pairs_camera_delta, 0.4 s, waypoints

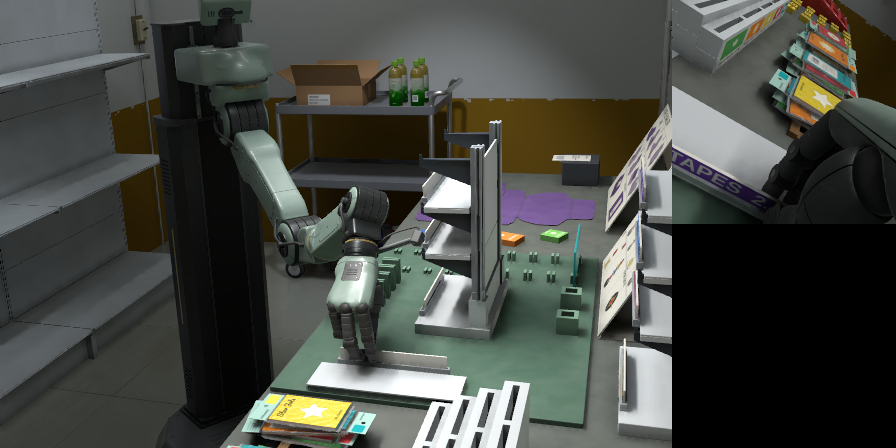R 55 222 1479, 12 97 22, -37 25 -90, 1, tips 19 45 148, 31 64 150, 8 66 149, -14 51 68. Base. Camera 705, -5 -95 -30

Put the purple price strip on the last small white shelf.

position x=+0 y=+1 z=+0 grip=+13 thumb thumb_x=+0 thumb_y=-7 thumb_z=+0 index index_x=+0 index_y=+9 index_z=-1 middle middle_x=+0 middle_y=+7 middle_z=+0 ring ring_x=+0 ring_y=-2 ring_z=+5 | base forward=+0 left=+0 turn_left=+0.0
